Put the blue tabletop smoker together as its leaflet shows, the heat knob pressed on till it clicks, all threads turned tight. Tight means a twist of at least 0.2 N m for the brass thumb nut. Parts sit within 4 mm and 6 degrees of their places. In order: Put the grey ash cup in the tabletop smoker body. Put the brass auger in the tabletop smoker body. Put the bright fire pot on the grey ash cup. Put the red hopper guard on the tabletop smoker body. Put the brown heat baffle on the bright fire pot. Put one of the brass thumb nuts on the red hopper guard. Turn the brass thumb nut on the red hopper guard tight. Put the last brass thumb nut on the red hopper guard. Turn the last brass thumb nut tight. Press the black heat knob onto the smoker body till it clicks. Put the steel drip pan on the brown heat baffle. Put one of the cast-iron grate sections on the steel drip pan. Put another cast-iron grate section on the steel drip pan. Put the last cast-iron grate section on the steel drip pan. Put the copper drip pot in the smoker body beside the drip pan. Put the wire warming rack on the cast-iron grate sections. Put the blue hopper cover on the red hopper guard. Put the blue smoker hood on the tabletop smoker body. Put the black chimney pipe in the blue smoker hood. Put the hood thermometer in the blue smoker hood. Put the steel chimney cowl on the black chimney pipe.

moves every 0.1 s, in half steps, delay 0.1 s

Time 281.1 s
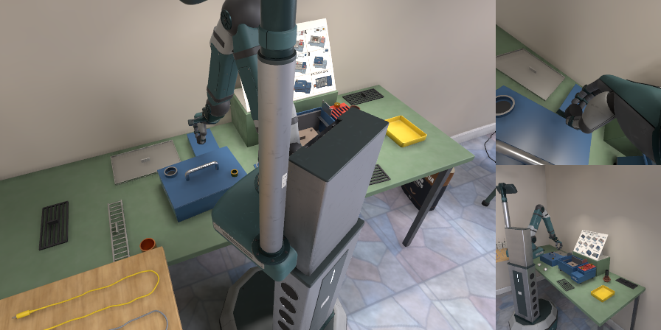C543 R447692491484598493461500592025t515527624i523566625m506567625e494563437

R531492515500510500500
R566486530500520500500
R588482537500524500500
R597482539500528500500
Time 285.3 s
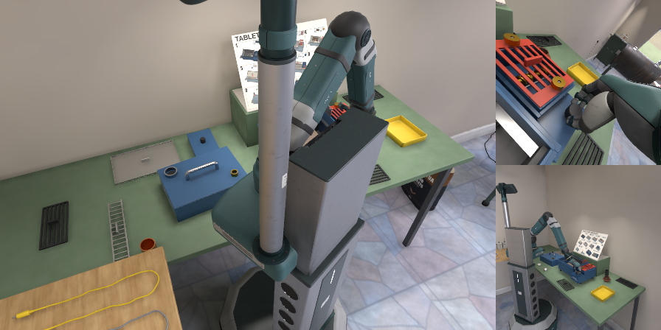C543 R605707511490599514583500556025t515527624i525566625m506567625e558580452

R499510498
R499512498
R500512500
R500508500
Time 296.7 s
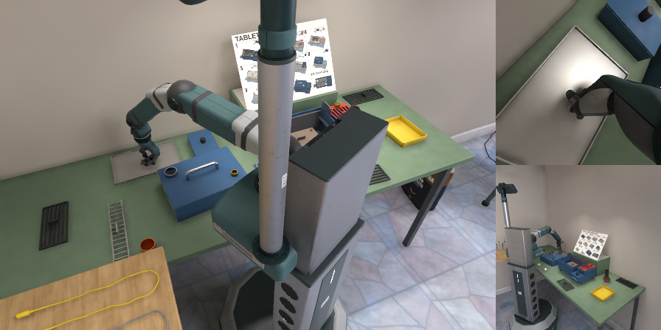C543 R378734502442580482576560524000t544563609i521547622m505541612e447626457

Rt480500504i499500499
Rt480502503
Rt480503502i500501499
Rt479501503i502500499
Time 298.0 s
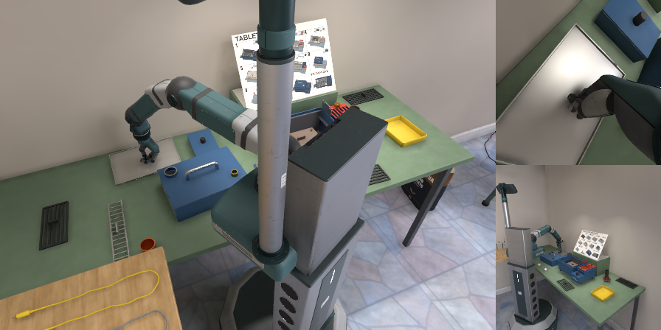C543 R379729502443580482576560524000t538562613i521549622m505541612e448622457

R559418503
R577430503
R590440504498502499500
R596446504497502497500
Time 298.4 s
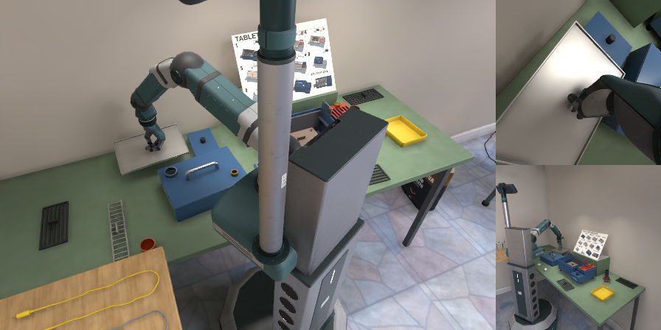C543 R390713503442580483576560523000t538562613i521549622m505541612e456602456

R596450504497502497500
R596450502498504499500
R594452503498504499500
R589454502498504499500
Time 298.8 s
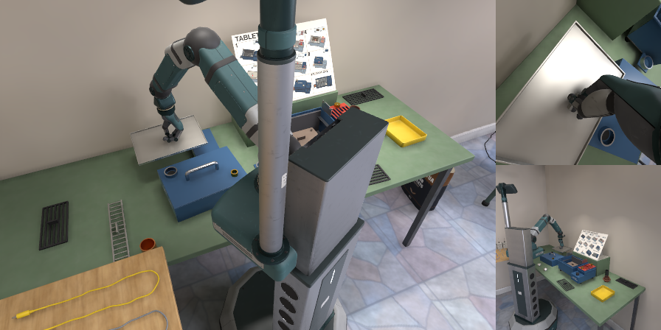C543 R413701504443580483578559520000t538562613i521549622m505541612e471583454

R575462503498504499500
R558470501498504499500
R533482500
hold
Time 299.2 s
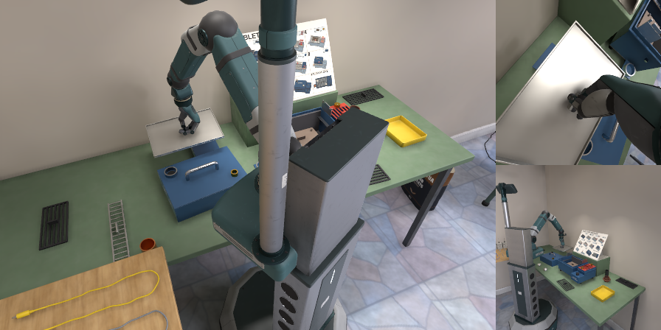C543 R427694504443581484579559518000t538562613i521549622m505541612e478577452

hold
hold
hold
B494500502
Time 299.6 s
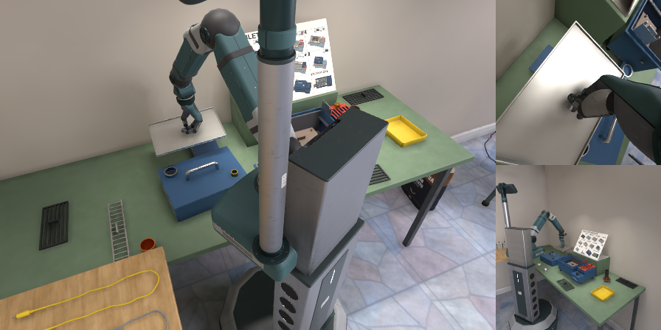C543 R428693504443581483579559517000t538562613i521549622m505541612e479577452

B484500505
B472500508
B462500511
B453499514
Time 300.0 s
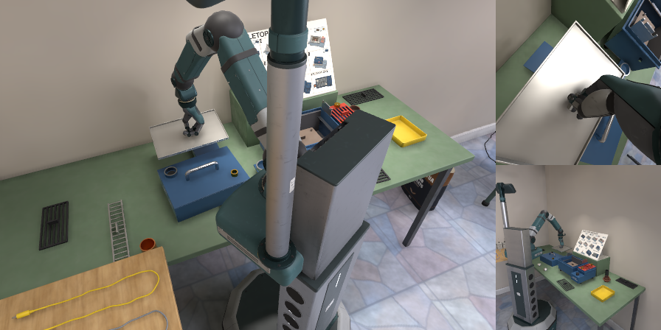C543 R432694499444581483579559518000t538562613i521549622m505541612e483577447

R502496499 B445499517
B439499517
B436499518
B434499519
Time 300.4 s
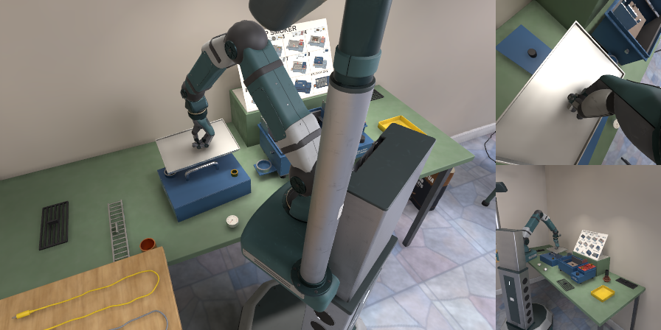C543 R444693479445581480578559522000t538562613i521549622m505541612e498577430

B434499519
B436499518
B441499517
B448499515
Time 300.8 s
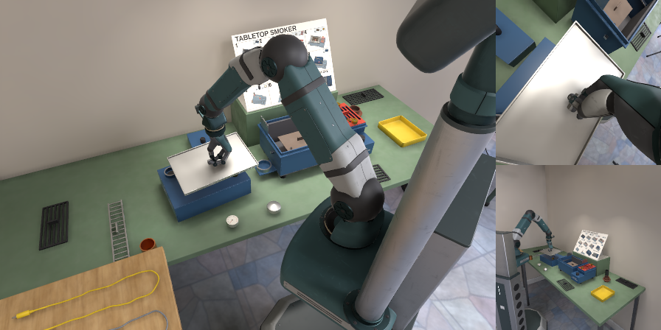C543 R463693453446581477576559527000t538562613i521549622m505541612e522577405

B457499513
B466500509
B476500505
B488500504
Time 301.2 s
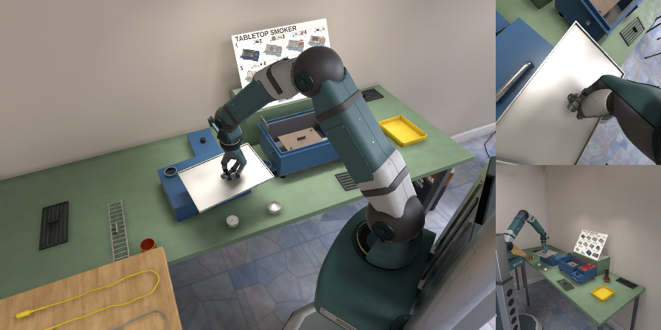C543 R473693439447581475575559529000t538562613i521549622m505541612e531577396

hold
hold
hold
hold
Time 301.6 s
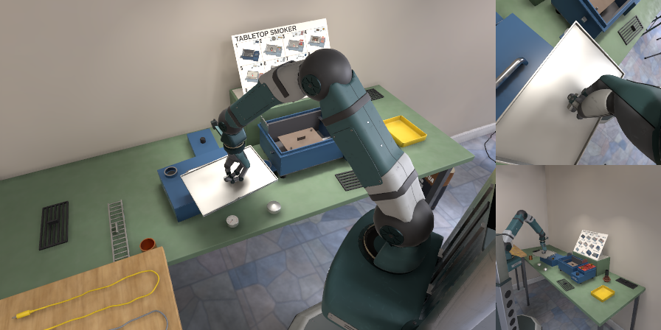C543 R475693437447581475575559530000t538562613i521549622m505541612e534577394

R519490518500502500500
R537486540499504498500
R556480556498506499500
R564476564498506499500
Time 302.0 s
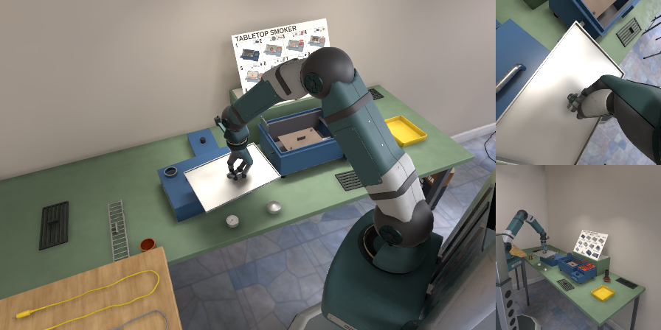C543 R479692441447581475576559528000t538562613i521549622m505541612e536576395

R568474569498508499500
R570474573498508499500
R573474574498508499500
R573474574498506499500
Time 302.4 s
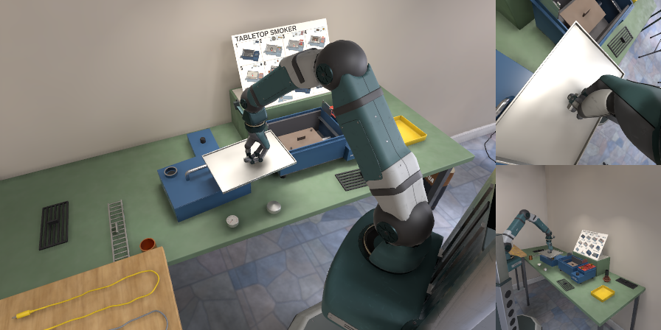C543 R493687456446581476578558523000t538562613i521549622m505541612e543576401

R571474575498506499500
R571474575498506499500
R571474575498506499500
R570474573498504501500
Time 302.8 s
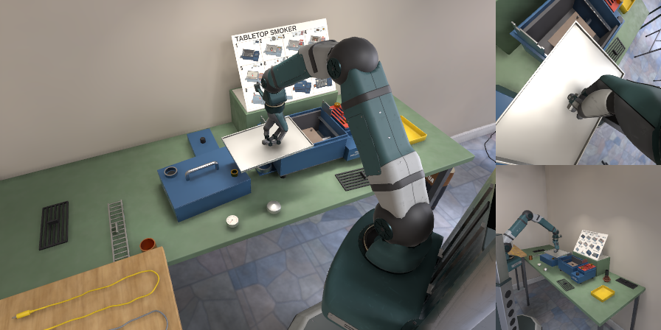C543 R509682473446581476579559518000t538562613i521549622m505541612e550578408

R571474575498504501500
R571474575496504501500
R571474575496504501500
R570476573496502501500
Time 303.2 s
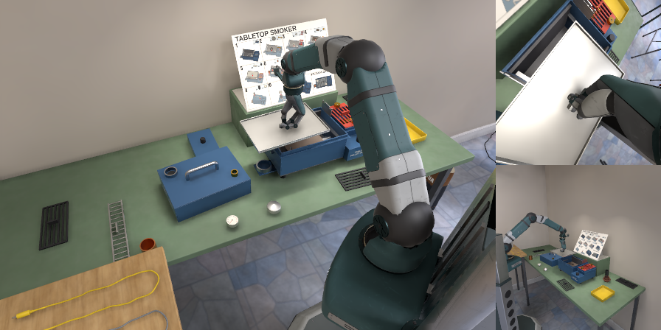C543 R525676490445580476580559513000t538562613i521549622m505541612e557583417

R570482573
R566492570498500501500
R551516553498500501500
R532534535
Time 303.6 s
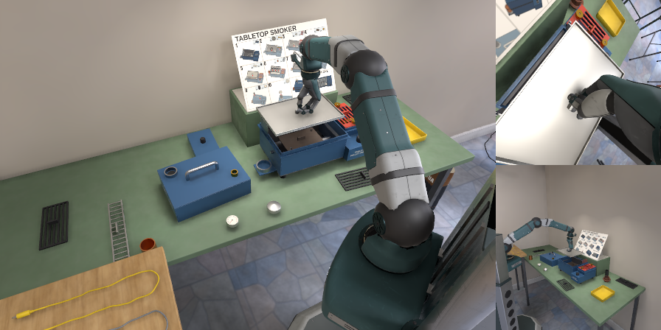C543 R540673505444578474579560511000t538562613i521549622m505541612e563594427

R515536517
R505528505
R502514499
hold
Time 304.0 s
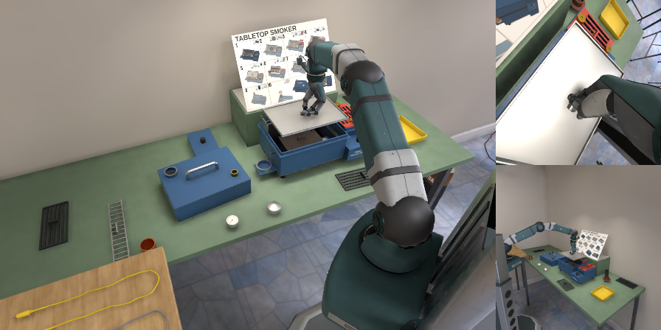C543 R545680510444578473579561510000t538562613i521549622m505541612e565602432

hold
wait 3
R498496499
hold
hold
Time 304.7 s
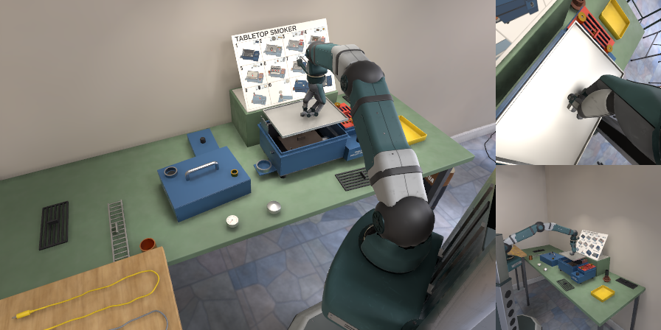C543 R544681510443578473579561510000t538562613i521549622m505541612e565602432

R500498500500500500500
hold
R500502500
R500508500
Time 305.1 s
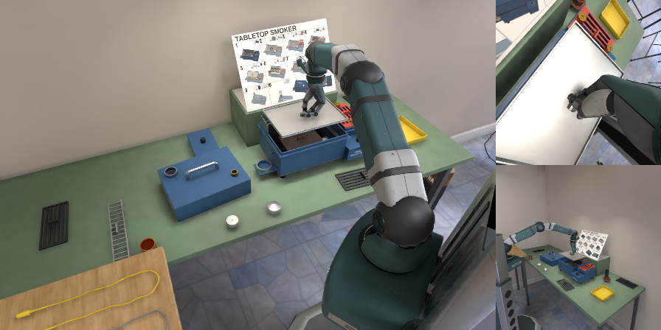C543 R544681510443578473579561510000t538562613i521549622m505541612e565602432

R500512500
R498512501500502500500
R498508499
R498502499500500500500
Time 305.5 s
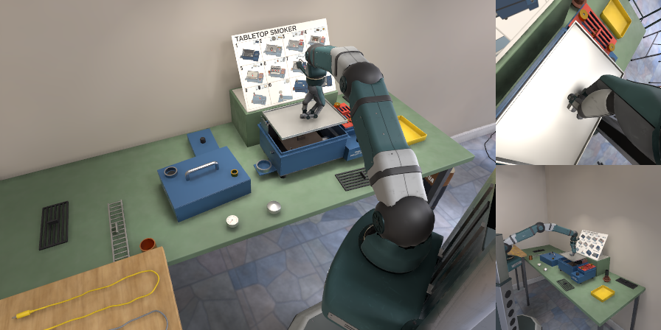C543 R544683510443578473579561510000t538562613i521549622m505541612e565603432

R500498500
hold
hold
R500514500500500500500
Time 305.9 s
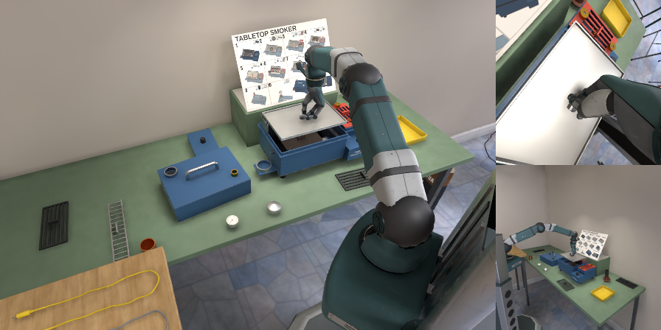C543 R544684510443578473579561510000t538562613i521549622m505541612e565604433

R500530500
R500540500
R500542500
R499544498
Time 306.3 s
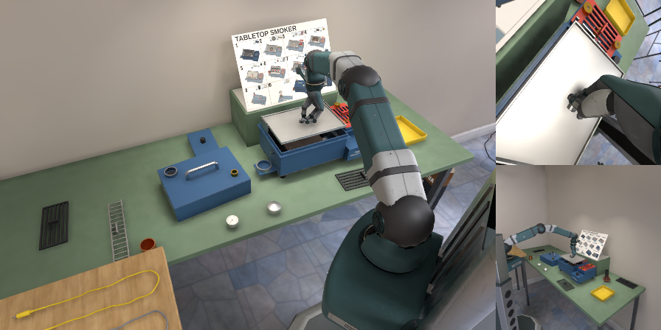C543 R544690511444578473579561509000t538562613i521549622m505541612e565606434

R500544500
R500542500
R500540500
R499534498
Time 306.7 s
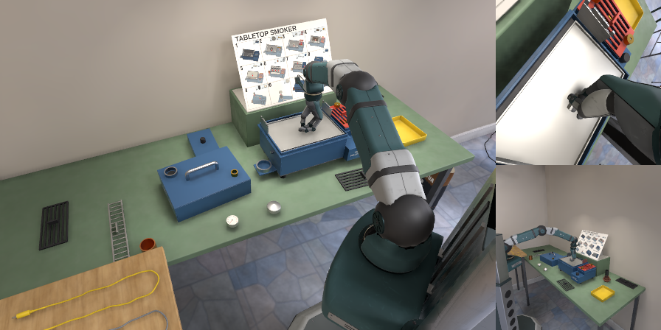C543 R544700510444578473579561509000t538562613i521549622m505541612e564611436

R499524498
R500512500
R500502500
hold
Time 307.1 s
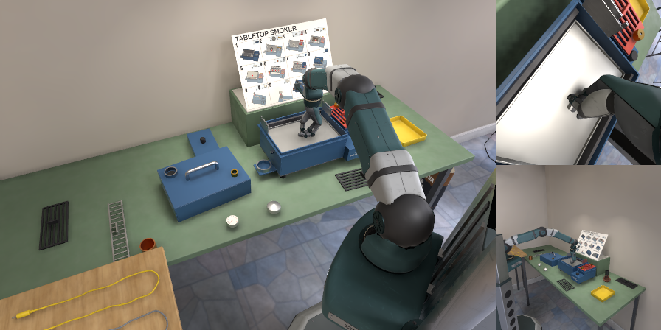C543 R544705510443578473579561510000t538561613i521549622m505541612e564614436

hold
Rt510480508i500497499
Rt513464509i500495498
Rt514463509i500494498
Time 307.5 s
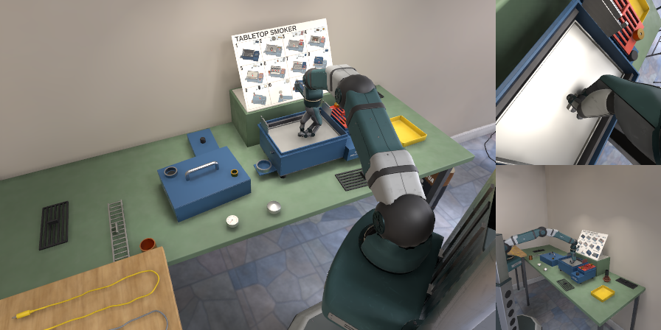C543 R544706510443578473579561509000t541554617i521548621m505541612e564613436

R498502501t515471500
Rt514501495i499497499
Rt508514494i499499499
Rt502518496i499502500
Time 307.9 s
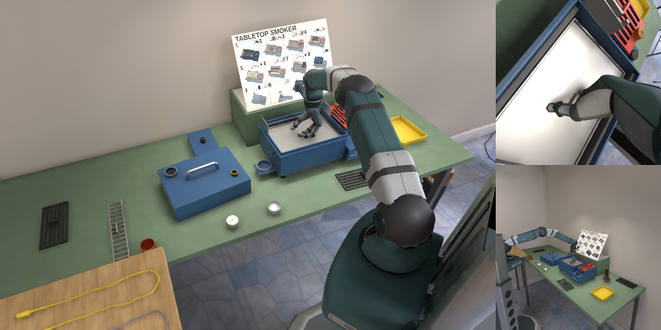C543 R544706510443578473579561509002t560526619i520544620m505541612e564614436

Rt499512498i499505501
Ri500507502
Ri502508503
Ri502502501
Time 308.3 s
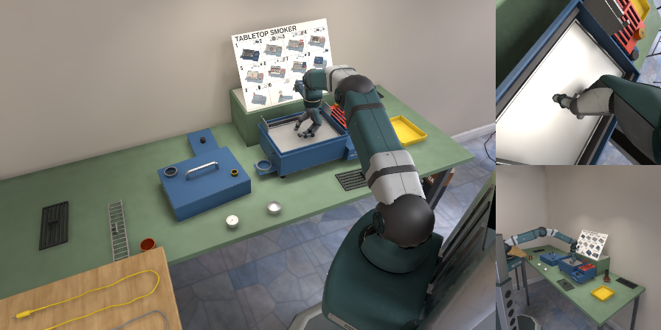C543 R544706510443578473579561510000t561541616i520550622m505541612e564614436

Ri501497500
Ri500493498
R500500500i499490497
R499494496i499489496
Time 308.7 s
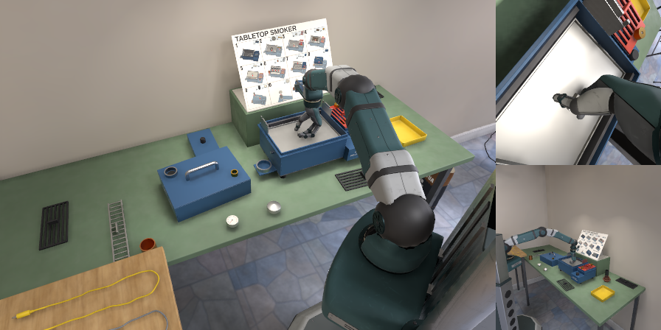C543 R544706510443578473579561509000t561542616i521548622m505541612e564614436

R499472498500498500500i499491496
R504448499i499497498
R514428496501492502500t497500501i500504501
R525424492501484504500t494500502i500508503
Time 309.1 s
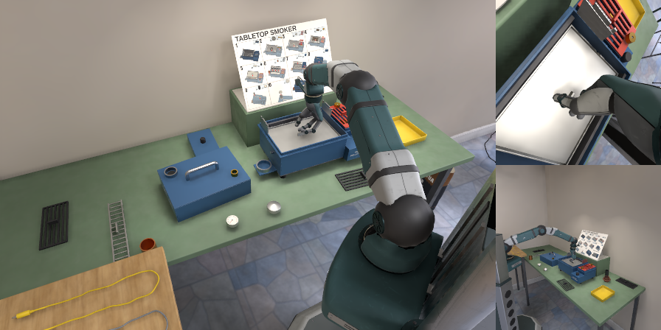C543 R545699510444578473579561511000t561542616i520539618m505541612e565610435

R538446486502474506500t493500503
R548478479502468506500t494499502
R552496476502464506500i500502501
R553504474502464506500
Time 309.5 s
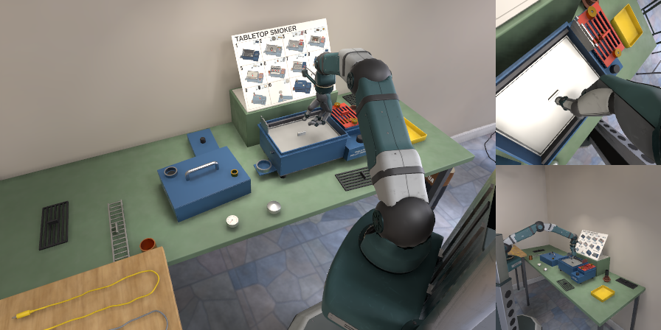C543 R554689506447576463572564527000t553541619i520546621m505541612e569600431

R553506474503464505500
R554508476503464505500
R552506476503464505500
R551506474503464505500
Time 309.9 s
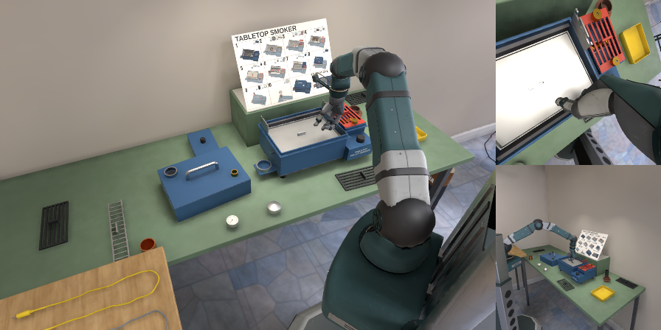C543 R566691500456575451559566547000t552541619i520547621m505541612e575595429

R551506474505464505500
R551506474505466503500
R549508475503466503500
R551512474503464503500
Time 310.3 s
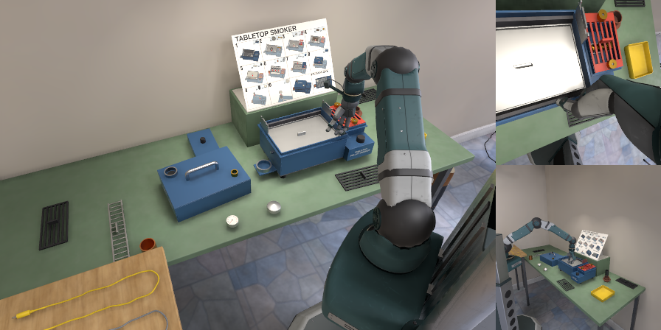C543 R577692494467575443543566562000t552541619i520547621m505541612e580591426

R551518474505464503500
R549524475505464503500
R549534475504464501500
R551542474504464501500
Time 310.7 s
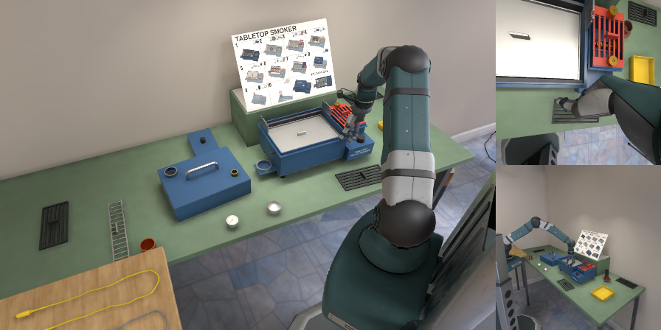C543 R589697489482577439523564573000t552541619i520547621m505541612e585590425

R551546472504464501500
R549548473504464501500
R549548473504464501500
R549552473504466499500
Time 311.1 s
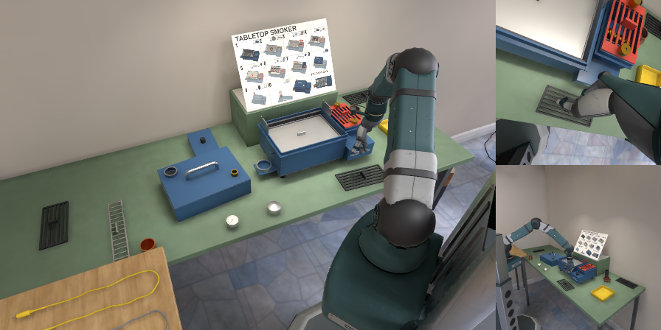C543 R601707483498579438501562579000t552541619i520547621m505541612e590591425

R543560476502472499500
R533564483502478499500
R518558489502486499500
R507546494502494499500
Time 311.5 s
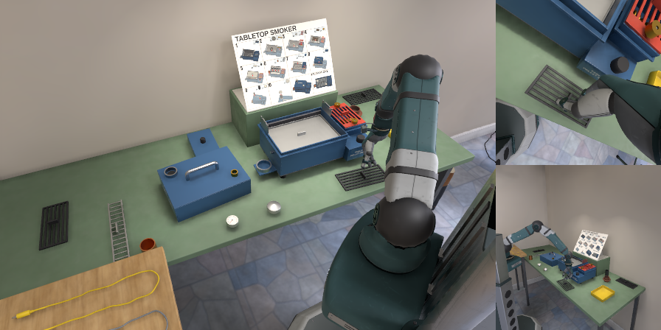C543 R610720479510580440486561578000t552541619i520547621m505541612e595597427

R501524498
R500508500
hold
hold
Rt495521491
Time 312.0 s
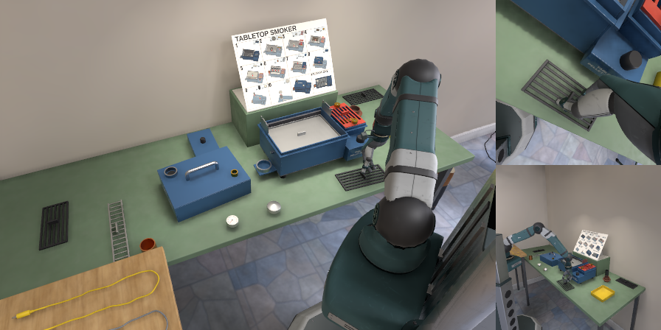C543 R610725478511580441485560579000t552541619i520547621m505541612e596600429

Rt494522490
hold
hold
hold
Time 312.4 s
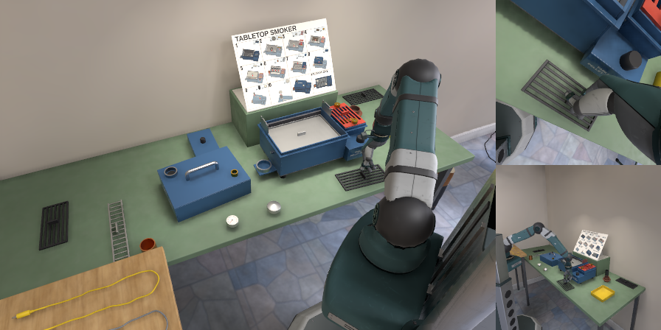C543 R610724478511580441485560579000t547562610i520547621m505541612e596600429

Rt500501499
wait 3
R501512502
R499526504
R499532502
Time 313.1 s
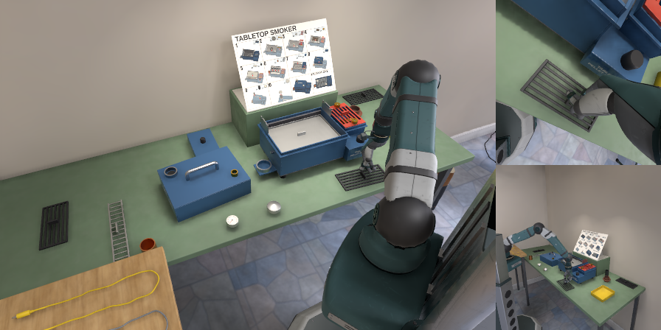C543 R610726479511580441485560579000t546563608i520547621m505541612e597601429

R498532501500498500500
R499528498
R500520500500500500500
R500510500
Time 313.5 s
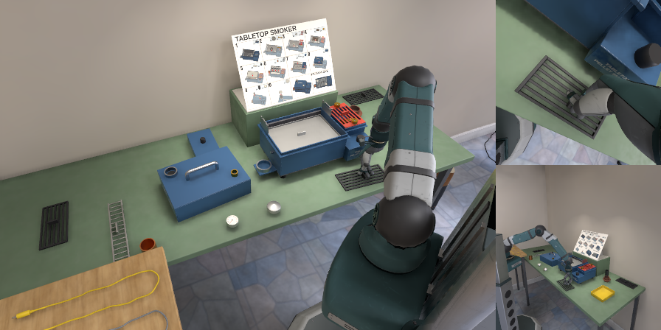C543 R610733479512580441484560578000t546563608i520547621m505541612e597606432

hold
Rt500499501
hold
Rt491500502
Rt485501503
Rt483501502
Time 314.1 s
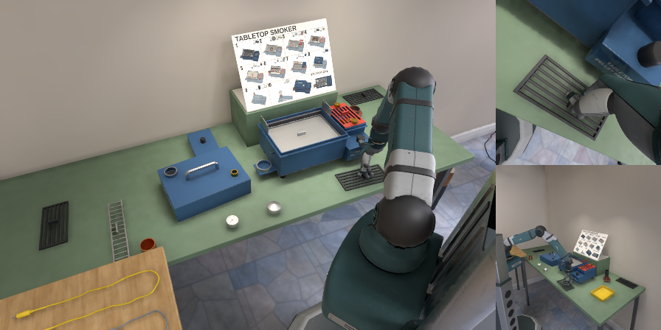C543 R610733479512580441484560578000t545562609i520547621m505541612e597607432

Rt480500503i501500500
Rt479499504
Rt479500503i502500499
R502502499t479500503i502499499
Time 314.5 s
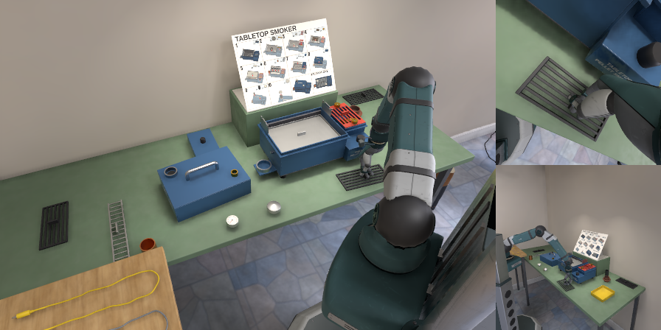C543 R610733479512580441484560578000t539562612i520548621m505541612e597607432

Rt478498504
Rt478496505i501498499
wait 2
R499476498
R499448498
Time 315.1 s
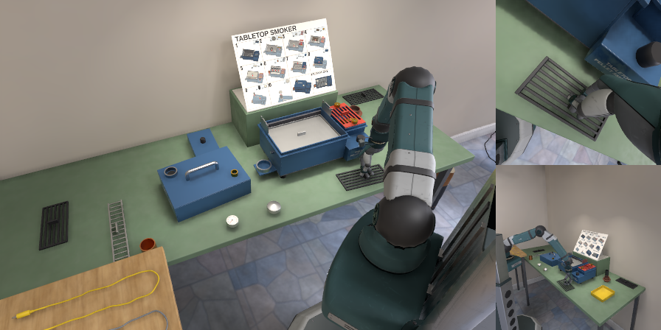C543 R610733479512580441485560578000t539561613i521548621m505541612e597607432

R500420500
R500404500
R499394502
R495394503498504501500
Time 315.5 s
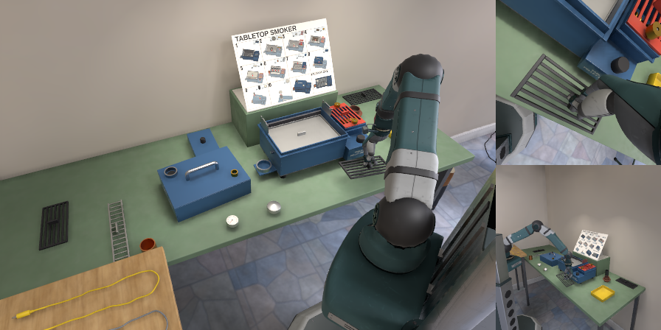C543 R610715479512580441485560579000t539561614i521549622m505541612e596596427

R477402508498512501500
R460414512498522501500
R444442516496530501500
R437470520496534501500
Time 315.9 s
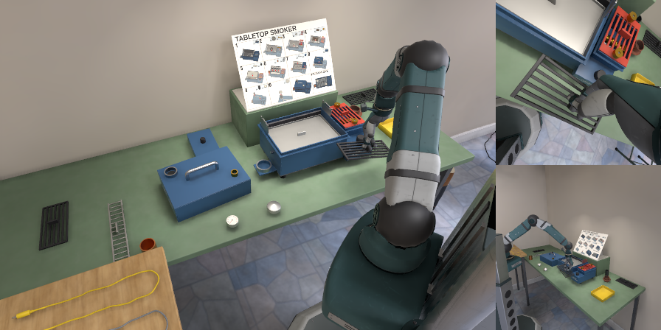C543 R603696480505580440494561579000t539561614i521549622m505541612e592585420

R431480522496536499500
R431480520496536499500
R432476518498536499500
R432476518498536499500
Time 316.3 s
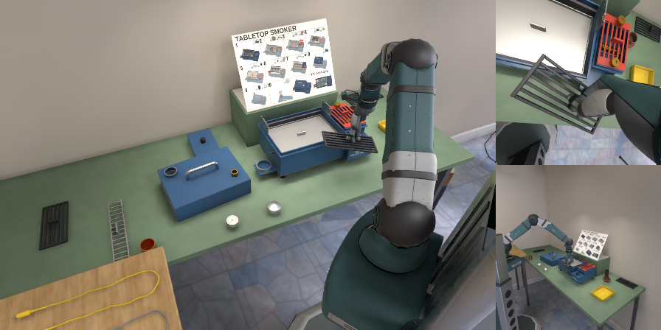C543 R588692484488578438515563576000t539561614i521549622m505541612e585584420

R433474519498536499500
R433474519497536497500
R432474518497536497500
R432474518497536497500
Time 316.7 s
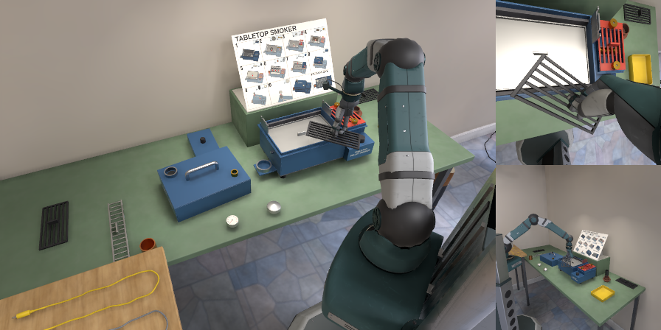C543 R572686489473576442536564568000t539561614i521549622m505541612e579584421

R432472518497536497500
R430472518497536497500
R432474518497536497500
R432474518497536495500
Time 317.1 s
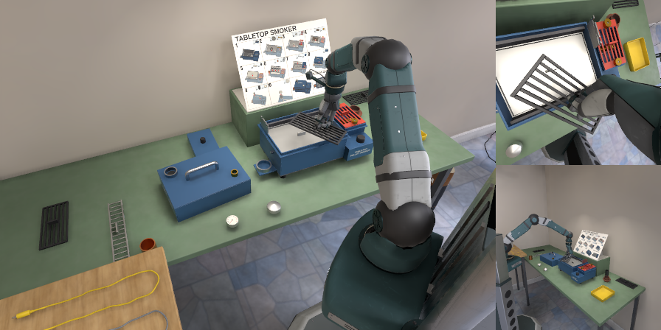C543 R555680493459576450556565552000t539561614i521549622m505541612e570585421

R432472518498536494500
R430472518498536494500
R430472516498536494500
R432474516498534494500
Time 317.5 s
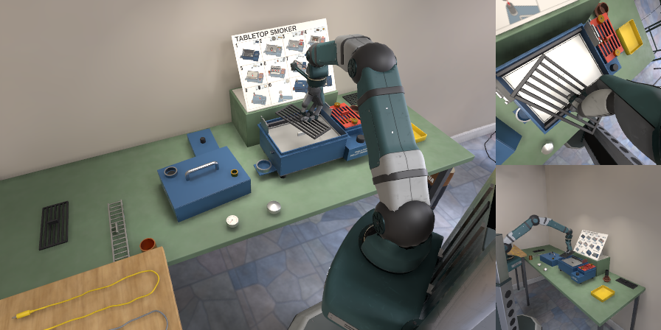C543 R541676497451577459569563535000t539561614i521549622m505541612e565587422

R434482517498534494500
R438492516498532494500
R450514513501526496500
R465532509501518498500
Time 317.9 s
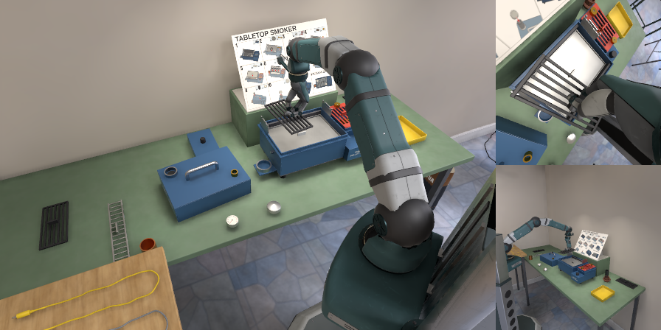C543 R525674501445579472579560515000t539561614i521549622m505541612e557593424

R483536505499510498500
R494528502
R500514500
R501502498
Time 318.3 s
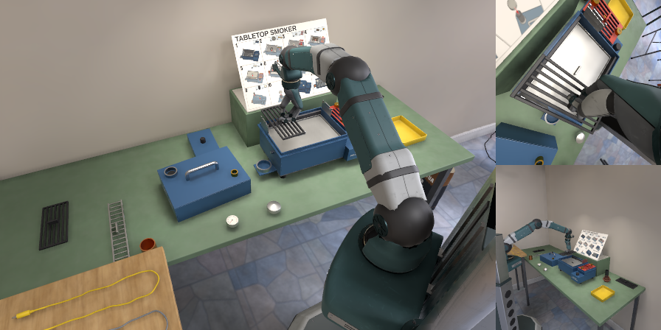C543 R523681501445580474580559511000t539561614i521549622m505541612e555596426

hold
hold
R505506503500502500500
R510518506498506499500
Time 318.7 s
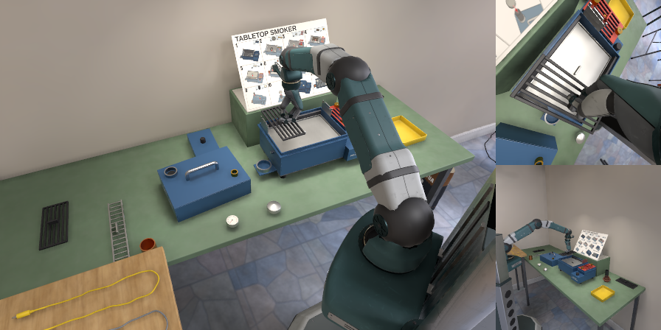C543 R523681501445580475580559511000t539561614i521549622m505541612e555596426

R507530504
R502536501
R498538499
R495538497
